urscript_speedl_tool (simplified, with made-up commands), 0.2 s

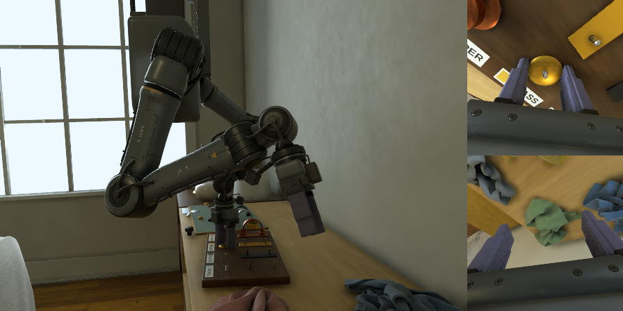R 139 200 649, 24 90 -37, 34 27 90, 94. L -40 412 1198, 0 100 0, 65 0 -76, 44. Base. Camera 448, 0 9 100, 100 3 0

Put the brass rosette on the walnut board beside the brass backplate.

right: speedl(in_tool([0.000, 0.000, 0.000, 0.00, 0.00, 0.00]), a=5)
right: rq_move(0)
left: speedl(in_tool([0.001, 0.000, 0.003, 0.00, 0.00, 0.00]), a=5)
left: rq_move(97)
set_base([0.000, 0.000, 0.00])
